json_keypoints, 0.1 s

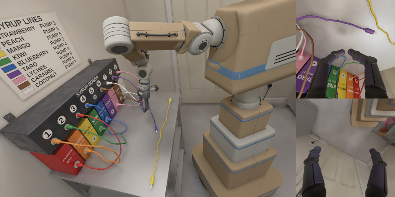R 271 -345 285, 0 0 -100, 0 100 0, 126, tips 0 -74 146, 0 74 147. L 148 550 112, 4 26 -96, -98 -20 -9, 6, tips 0 13 145, 0 -9 145. Base. Camera -477 569 609, 82 -8 -57, -25 -94 -22
{"right": {"points": [271.6, -344.9, 404.9, 271.4, -418.0, 285.0, 271.5, -271.9, 284.9], "thumb": [0.0, -74.4, 146.1], "index": [0.0, 73.6, 146.7]}, "left": {"points": [143.5, 518.9, 227.7, 135.3, 547.7, 110.8, 160.4, 552.8, 113.2], "thumb": [0.0, 13.5, 144.9], "index": [0.0, -8.9, 144.8]}, "base": [0.0, 0.0, 0.000]}

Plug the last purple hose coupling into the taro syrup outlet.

{"right": {"points": [271.4, -345.0, 404.9, 271.2, -418.0, 284.9, 271.4, -271.9, 284.9]}, "left": {"points": [136.6, 520.1, 220.8, 106.3, 534.3, 101.1, 167.5, 556.4, 106.0], "thumb": [0.0, 31.3, 145.4], "index": [0.0, -30.4, 146.6]}}
